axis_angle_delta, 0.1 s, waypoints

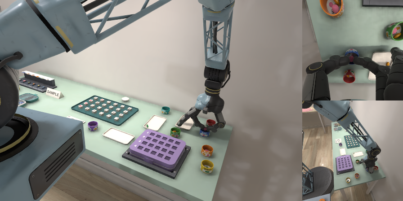R 689 -385 35, 0 0 -100, 21 98 0, 8, tips 0 -20 159, 30 110 168, 0 12 161, -30 110 168. Camera -148 -350 552, 87 23 -44, 29 -96 6

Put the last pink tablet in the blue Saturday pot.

position: 0.1 0.3 0.8; gripper: 1.0; thumb: 0.0 -0.1 0.0; index: 0.0 0.0 0.0; middle: 0.0 0.1 0.0; ring: 0.0 0.1 0.0
